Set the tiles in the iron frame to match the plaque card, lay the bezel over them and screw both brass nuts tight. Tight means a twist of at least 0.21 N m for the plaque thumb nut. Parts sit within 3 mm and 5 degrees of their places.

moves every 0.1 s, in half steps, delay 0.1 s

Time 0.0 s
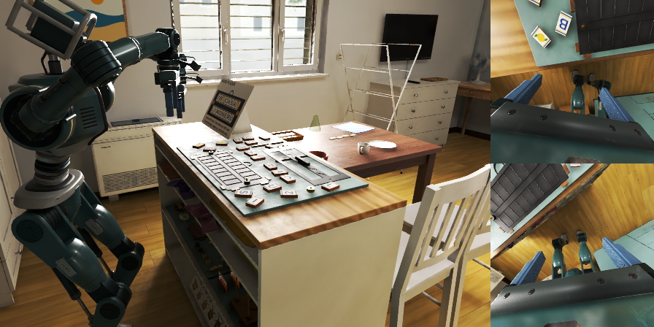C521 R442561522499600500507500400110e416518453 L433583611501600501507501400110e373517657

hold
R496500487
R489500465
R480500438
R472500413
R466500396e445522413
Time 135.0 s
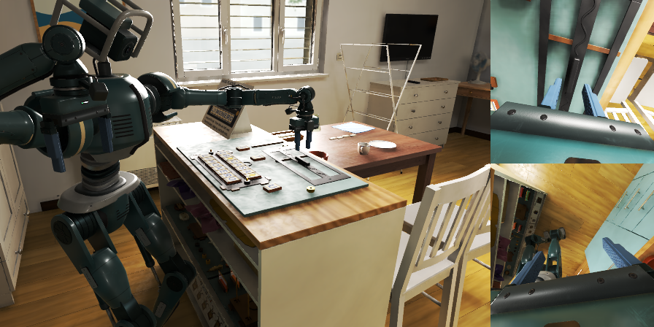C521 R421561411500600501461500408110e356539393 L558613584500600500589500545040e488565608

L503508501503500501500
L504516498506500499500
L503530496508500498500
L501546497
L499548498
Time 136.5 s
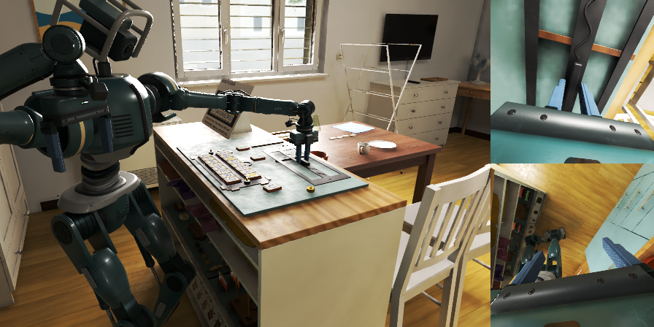C521 R421561411500600501461500408110e356539393 L559626584500600504589498545023e488570607

hold
hold
hold
hold
L500474500
L496450500
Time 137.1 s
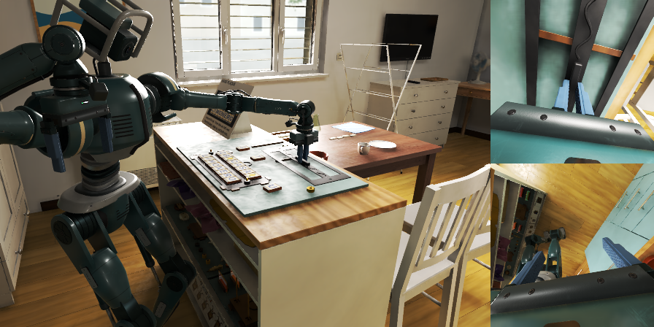C521 R421561411500600501461500408110e356539393 L558626584500600504589498545014e488570607

L467440496
L434446493
L411466491498500501500
L399488490
L394500488
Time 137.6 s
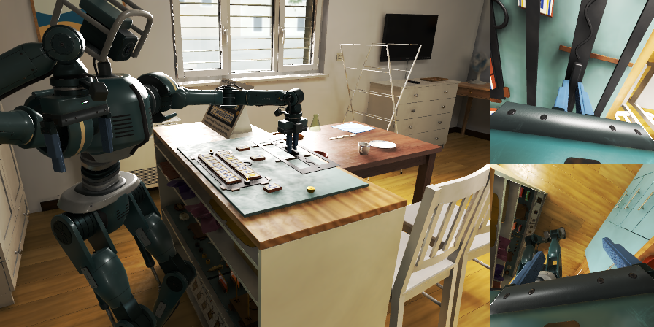C521 R421561411500600501461500408110e356539393 L542614582501600504589497546014e479566621

L394500488498500501500
L393498487496500502500
L394498488
L394500488
L393500487498500501500
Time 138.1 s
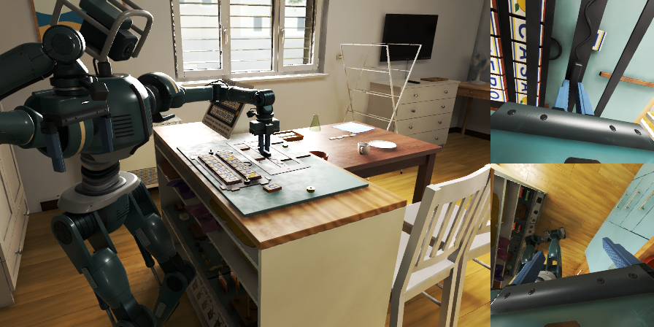C521 R421561411500600501461500408110e356539393 L514614578501600503589498546014e466562634

L393498487
L394498488496500502500
L396500489
L405504489
L433516491
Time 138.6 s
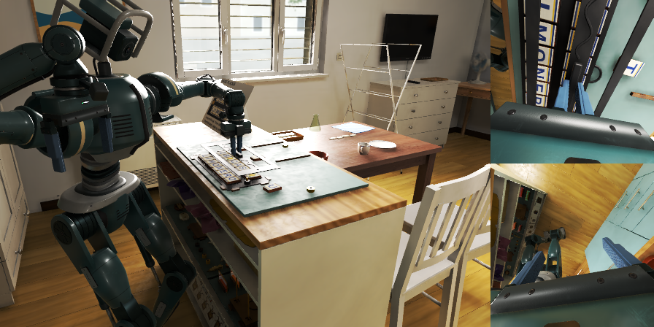C521 R421561411500600501461500408110e356539393 L490614574501600501589498546014e456557640

L463526494
L486520498499498503500
hold
hold
hold
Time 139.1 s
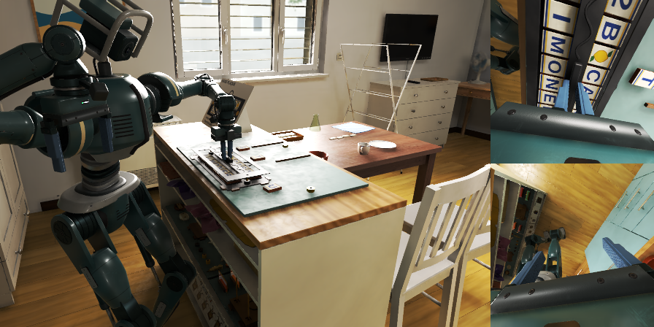C521 R421561411500600501461500408110e356539393 L482619573500600501589499546014e453556641

L501502497
L501508497501502497500
L500510500
L500510500
L500512500
L499512498
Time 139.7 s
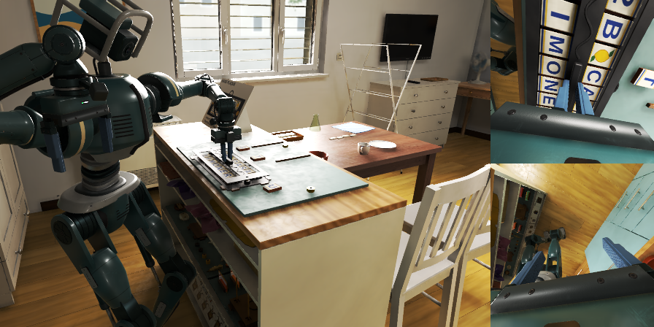C521 R421561411500600501461500408110e356539393 L483621573501600501589498545014e454557641

L502512499
L501508497
hold
L499502498
hold
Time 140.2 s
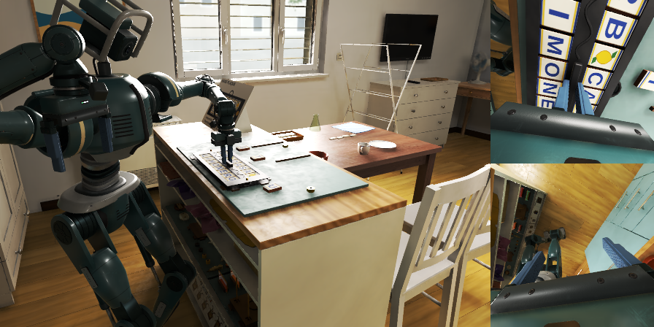C521 R421561411500600501461500408110e356539393 L483623573501600502589498545014e454557641

hold
L499504498500500500526
hold
hold
hold
hold
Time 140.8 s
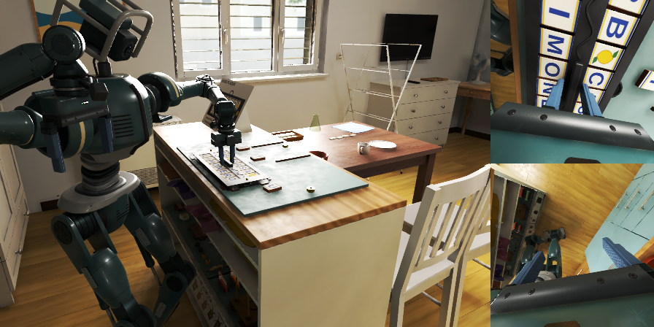C521 R421561411500600501461500408110e356539393 L483624573501600502589498545040e455557641

hold
L502496499500498500500
L504476498500496500500
L512458492500490500500
L541464470500462500505
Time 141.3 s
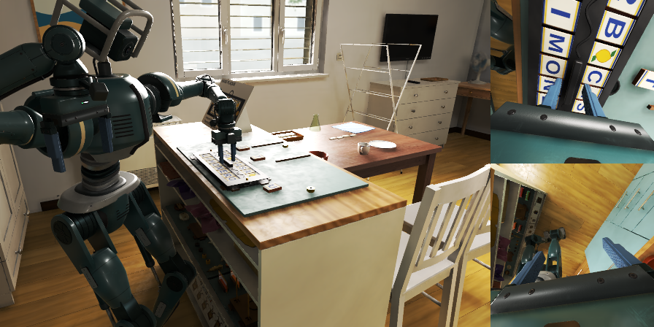C521 R421561411500600501461500408110e356539393 L484619572501600501587498549040e455557640

L573482445500434500500e579538452
L590494430501416502500e595542430
L595498426500410500497
L595500426500408500500
L597500425499408498500
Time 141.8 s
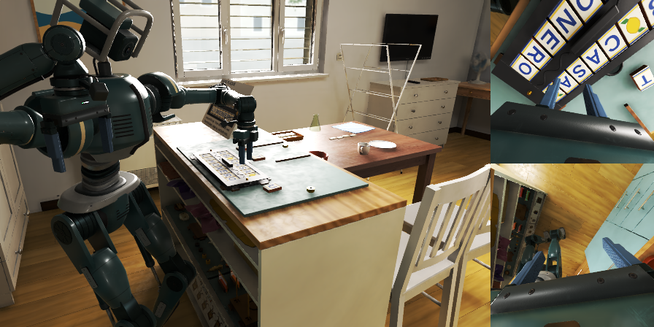C521 R421561411500600501461500408110e356539393 L504617558500600501540499592042e473565628

L598500424501408497500
L598500424499406498500
L599498426499408498500
L599500426499408498500
L599500426501408497500
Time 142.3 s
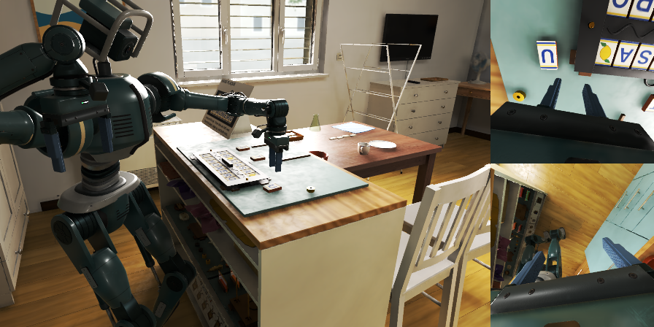C521 R421561411500600500461500408110e356539393 L530617538499600500457499590042e490572603

L597500427501408497500
L592502429500414496500
L581506439500426496500
L556520461500450496500
L529532481498474496500
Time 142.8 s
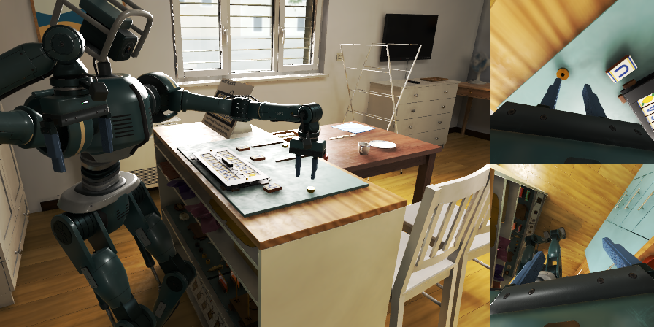C521 R421561411500600500461500408110e356539393 L553618521499600500407499537042e497569571

L512526496499490498500
hold
hold
hold
L504516498
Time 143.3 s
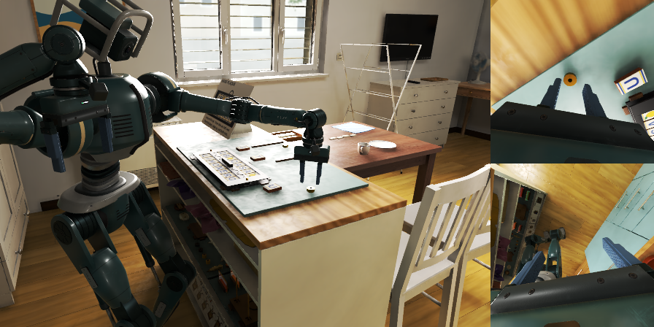C521 R421561411500600501461500408110e356539393 L555622520500600500405500530042e497570566

L506530495499500498500
L506536495
L504532496
L502524499
L502514499
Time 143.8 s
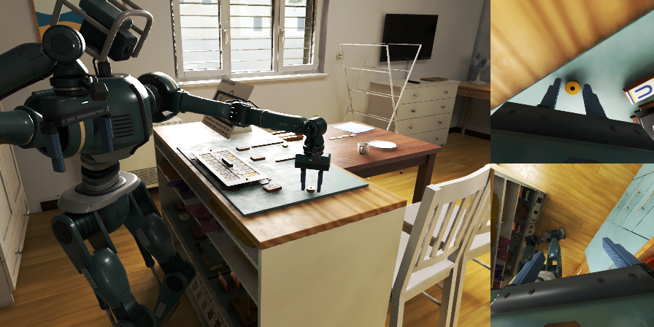C521 R421561411500600501461500408110e356539393 L556629519500600500405500530042e496572563

L500506500
hold
L500504500500500500473
hold
hold
hold
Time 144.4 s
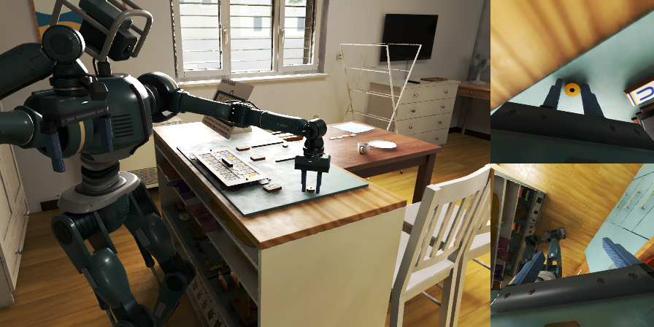C521 R421561411500600501461500408110e356539393 L556630519500600500405500530032e496573563

hold
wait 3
L501484502
L496462502
L474440506
L445436512500498500500
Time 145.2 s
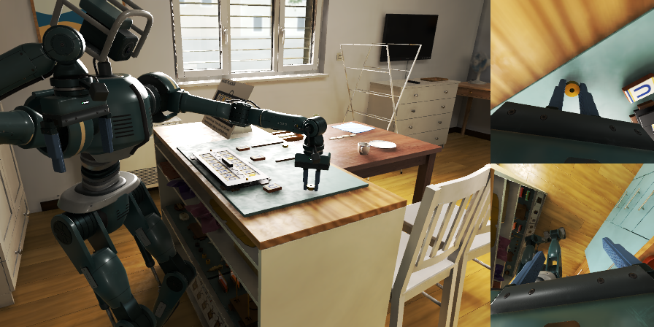C521 R421561411500600501461500408110e356539393 L556626519500600500405500530025e496571564

L416458520
L394484526501496502500
L384498527501494502500
L381500526
L382502528502496504500
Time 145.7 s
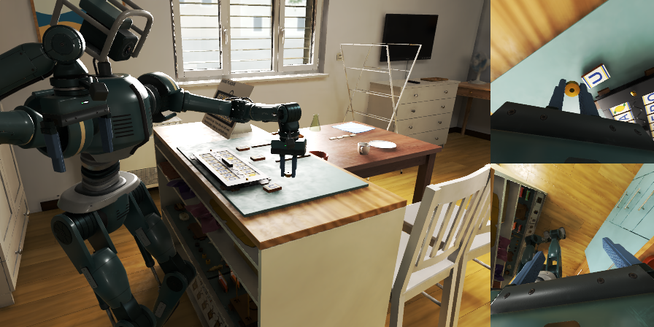C521 R421561411500600501461500408110e356539393 L531617524502600500404502527025e494575589

L384502527502496504500
L395502523502496504500
L408502522501496502500
L436508514e490502525
L464514509
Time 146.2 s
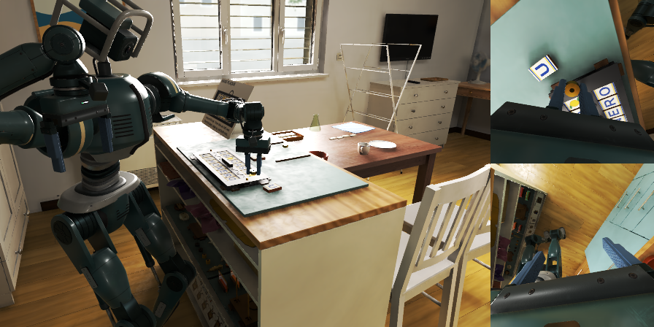C521 R421561411500600501461500408110e356539393 L506617529502600501403502524025e490577599

L486512503
hold
hold
hold
L503504510499500503500
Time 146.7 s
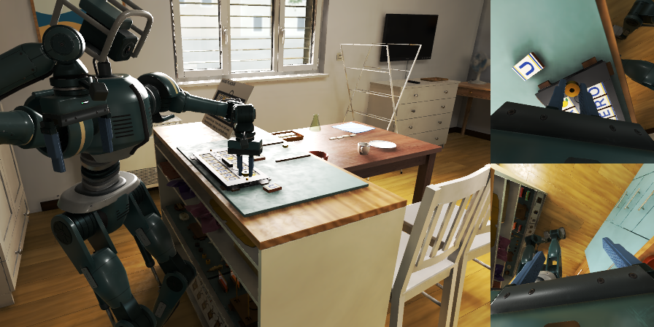C521 R421561411500600501461500408110e356539393 L501619530501600501403501523025e489578601

L506508517
L505512515
L502514508
L502514504
L501512502
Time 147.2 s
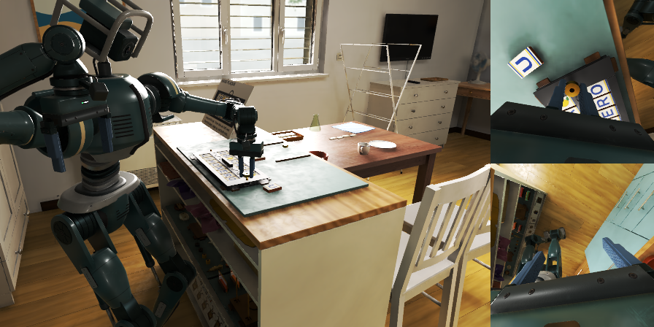C521 R421561411500600501461500408110e356539393 L502622532500600501403500523025e487578604

L500510500
L500510500
L500512500
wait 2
L499494498
L498480496
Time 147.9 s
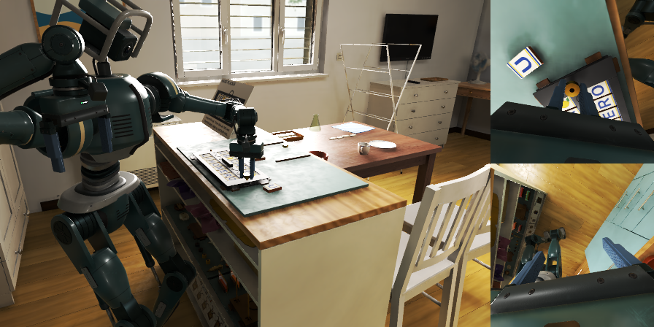C521 R421561411500600501461500408110e356539393 L502622533500600501403500523025e487578604

L496478487
L495486480
L496494484502498499500
hold
L500500500500500500500
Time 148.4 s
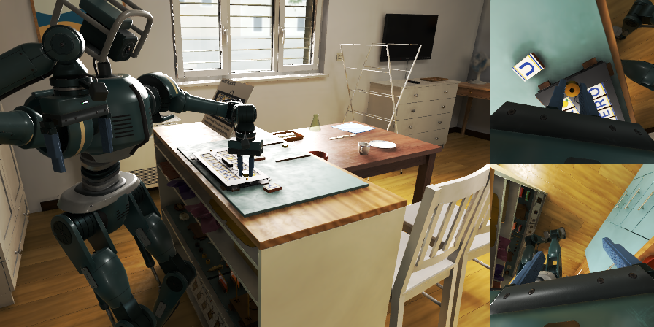C521 R421561411500600501461500408110e356539393 L502619529500600501403500523025e489578601

hold
hold
L503504510
L505508520
L504510518
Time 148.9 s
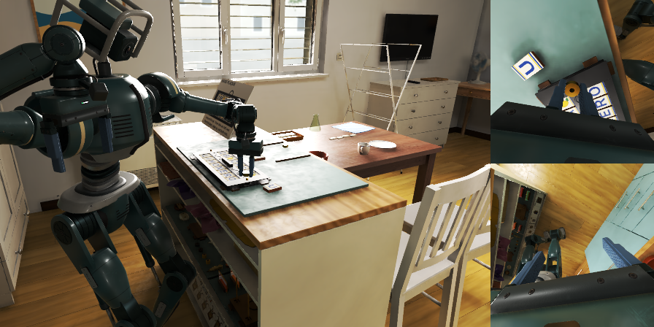C521 R421561411500600501461500408110e356539393 L502620531500600501403500523025e489578601

L502514508
L500514504
L501512502
L500510500
L499510498498500501500
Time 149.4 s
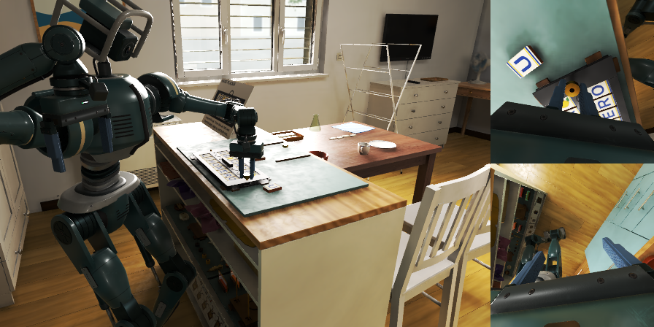C521 R421561411500600501461500408110e356539393 L502623533500600501403500523025e487579604

hold
hold
hold
L497506499500546500500
L497506499500590500500
L497506499499610503500
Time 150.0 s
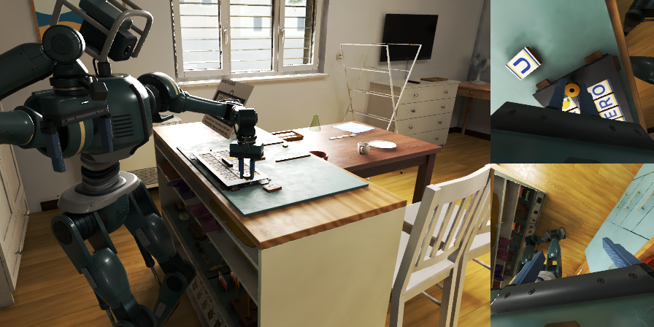C521 R421561411500600501461500408110e356539393 L502623533501600501410500543025e487578605

L496506500501612502500
L496506502500612500500
L496506502501612502500
L496506502501612502500e502486504
L498506501501612502500
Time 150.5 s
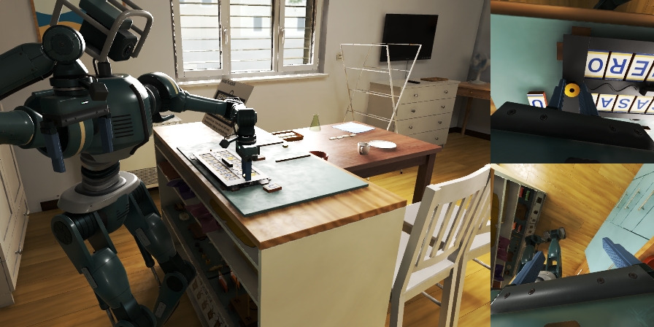C521 R421561411500600501461500408110e356539393 L502623533501600501478500598025e487577605

L499506503501612502500
L499506503501614502500
L499506503501614502500
L499506503501612502500
L499506503501612502500
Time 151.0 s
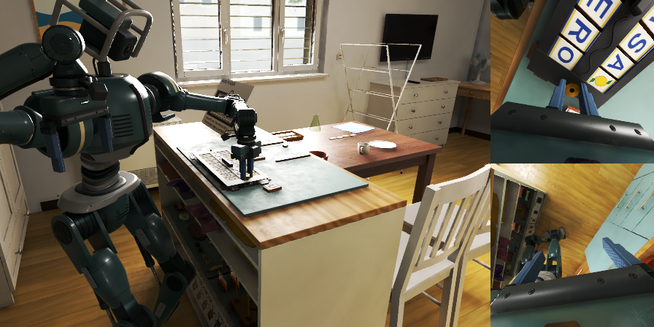C521 R421561411500600501461500408110e356539393 L502623534501600500579500562025e488573606

L501506502501612502500
L501506502503612501500
L501506502503612501500
L501506502503612501500e504488498
L501506502501612502500
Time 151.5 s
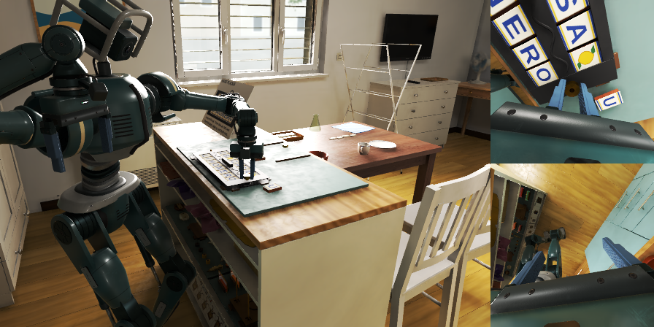C521 R421561411500600501461500408110e356539393 L503623534500600500597500476025e488572606

L503506501501610502500
L502506499503612501500
L502506499503612501500
L502506499501614502500
L500506500501612502500
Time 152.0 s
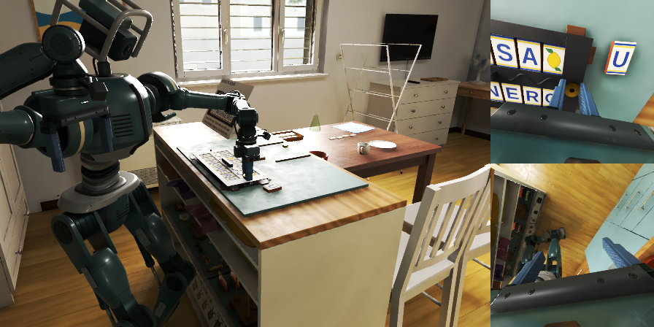C521 R421561411500600501461500408110e356539393 L503623533500600500520500402025e488570606

L500506500500612500500
L499506498500612500500
L499506498503610501500
L499506498501612502500e504488498
L499506498500606500500
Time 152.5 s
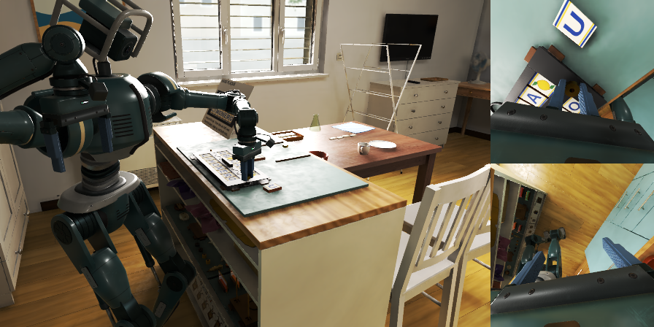C521 R421561411500600501461500408110e356539393 L503623533500600500428500431025e489568606

L499506498500568500500
hold
L500506500
hold
L500506500500500500515
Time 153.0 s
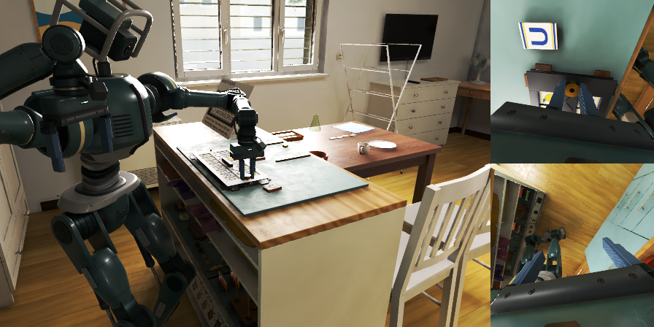C521 R421561411500600501461500408110e356539393 L503623533500600500406500465025e489567606

hold
hold
hold
L500496500
L501476502500498500500
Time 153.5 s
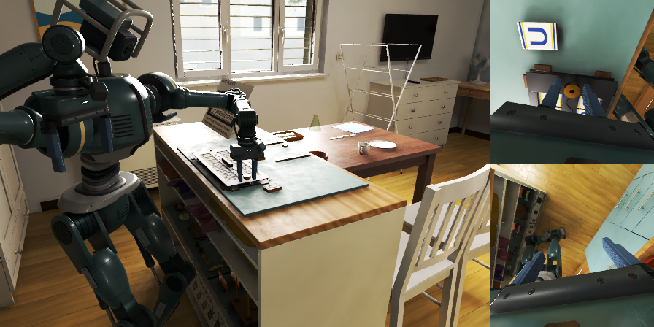C521 R421561411500600501461500408110e356539393 L503624533500600500406500465040e489568606

L504458509500490500500
L513464531500464500500
L523482555500436500505
L531492572500418500500
L532498578501412502500
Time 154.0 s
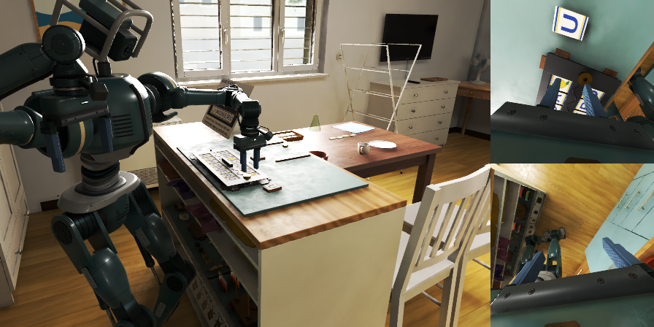C521 R421561411500600501461500408110e356539393 L507617543500600500428500430045e485564614

L532500578500410500497
L534502577500410500500
L534502577500410500500
L534500577500410500500
L534500577500410500500
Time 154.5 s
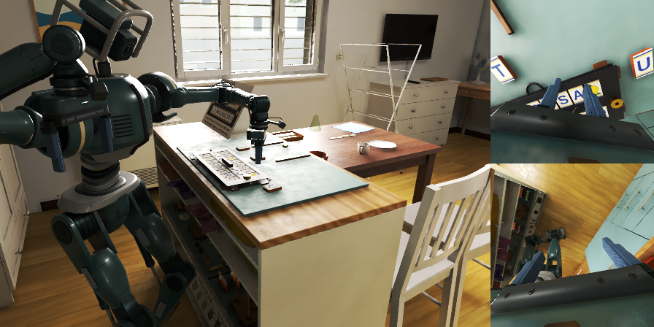C521 R421561411500600501461500408110e356539393 L515617564500600500504500400042e474563626

L534500577500410500500
L534500577500410500500
L534500577501412502500
L534502577503410501500
L534500577502410499500
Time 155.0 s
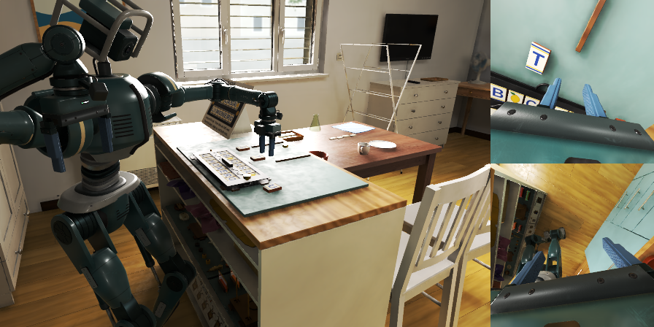C521 R421561411500600501461500408110e356539393 L523617583499600500571500429042e468561632

L535500579502410499500
L534500577500412500500
L534500577500410500500
L534500577502410499500
L535500579502410499500
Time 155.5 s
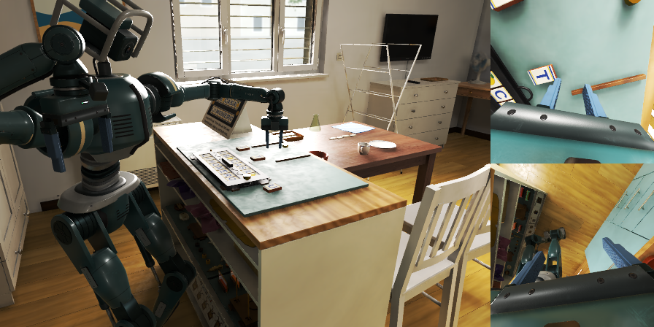C521 R421561411500600501461500408110e356539393 L531617604499600500600501505042e464560635

L535500579502410499500e501494502
L534500577500410500500e507494496
L536500576500410500500
L535500579502410499500
L534500577502412499500
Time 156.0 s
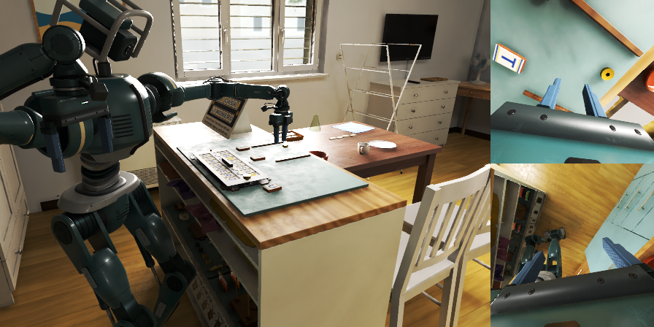C521 R421561411500600501461500408110e356539393 L540617625499600499563501578042e465560634

L532500573502418499500
L529504562502428499500
L521516541502452499500
L511528521502476499500
L504522507
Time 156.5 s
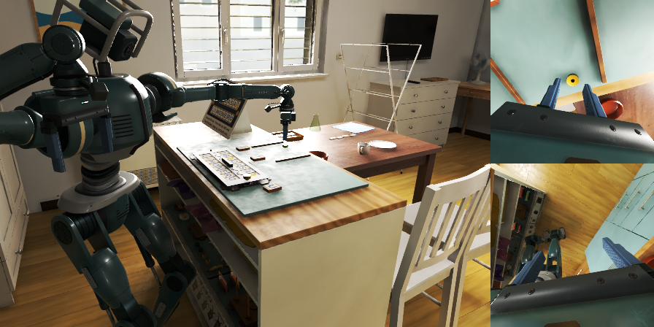C521 R421561411500600501461500408110e356539393 L546620642500600500505500600042e473562628

L501508502500498500500
hold
hold
hold
hold
L501514497
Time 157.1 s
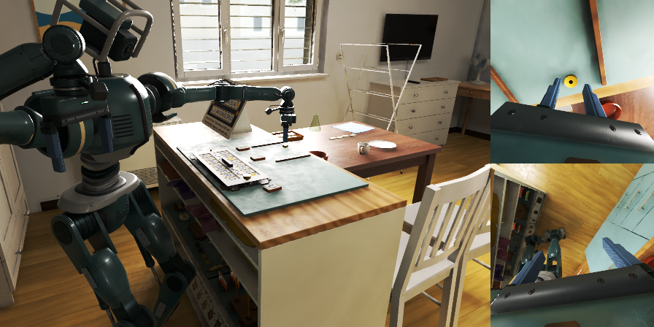C521 R421561411500600501461500408110e356539393 L546621642500600500504500600042e473562628

L503528496
L503534496
L501530497
L499524498
L500514500
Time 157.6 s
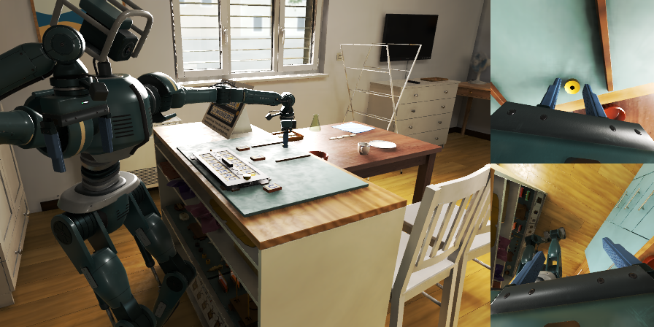C521 R421561411500600501461500408110e356539393 L546628641500600500504500600042e474564627

L500508500
hold
hold
L500504500500500500473
hold
hold
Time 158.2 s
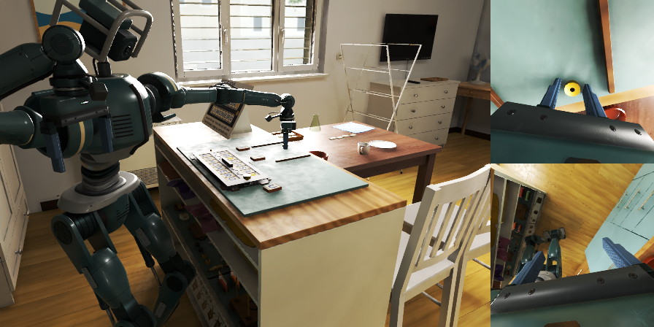C521 R421561411500600501461500408110e356539393 L546629641500600501504499600036e474565627

hold
hold
hold
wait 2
L500480500
L498456496
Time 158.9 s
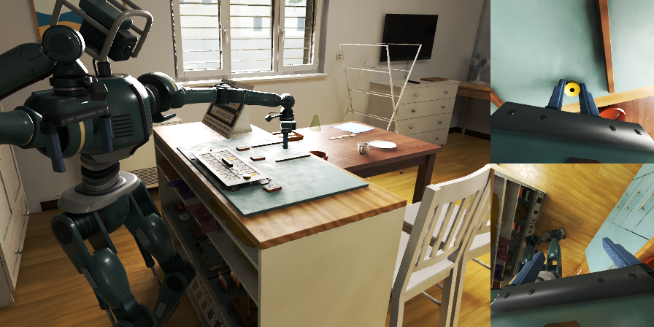C521 R421561411500600501461500408110e356539393 L546629641500600501504499600027e474565627

L489428483500492500500
L475418463500484500500
L458430438500474500500
L444452414500464500500
L435476401499460503500
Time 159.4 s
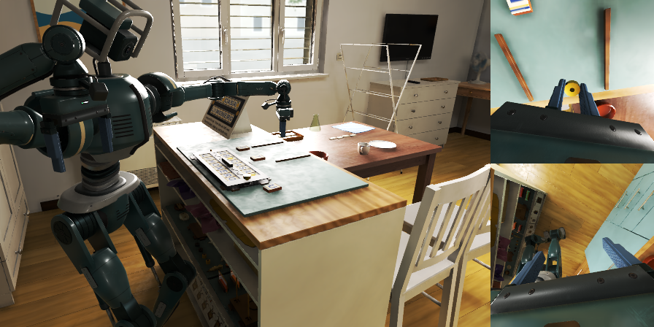C521 R421561411500600501461500408110e356539393 L540611631501600501490499599027e467560633

L433494397499458503500
L432502395498456501500
L432502395498456501500
L432502395496456502500
L432500395499456503500
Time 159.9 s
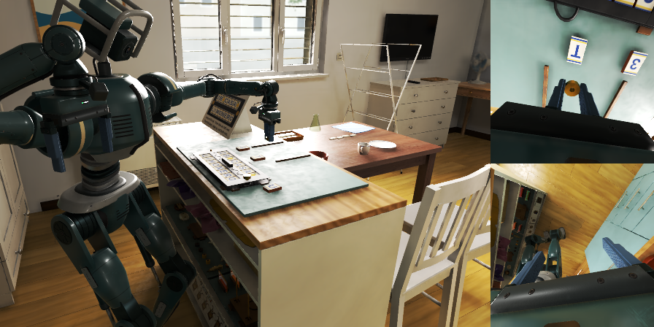C521 R421561411500600501461500408110e356539393 L524609604501600501453499588027e458558639

L432500395499456503500
L432502395498456501500
L432502395498456501500e531504482
L433500397498458501500e540504473
L439500405499460503500e547506465
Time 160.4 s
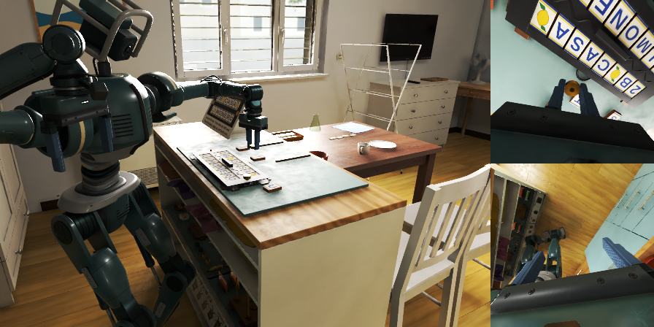C521 R421561411500600500461500408110e356539393 L505609573501600501420500560027e464559635

L447502417499464503500
L460500437500474500500
L472500458500484500500
L487500479498492501500
L496500493498496501500
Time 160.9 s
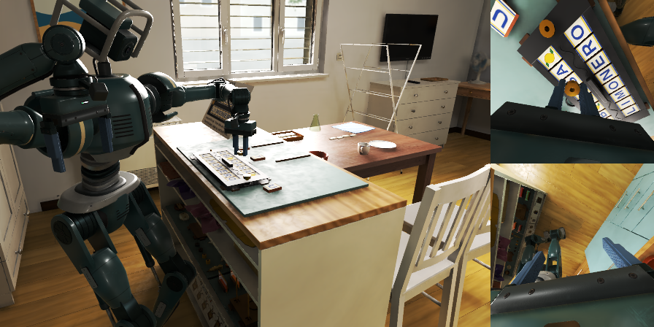C521 R421561411500600501461500408110e356539393 L496610558500600501409500542027e473560628

L500500500
hold
B500500501
B499501508
L500500500 B497503522
B494506538
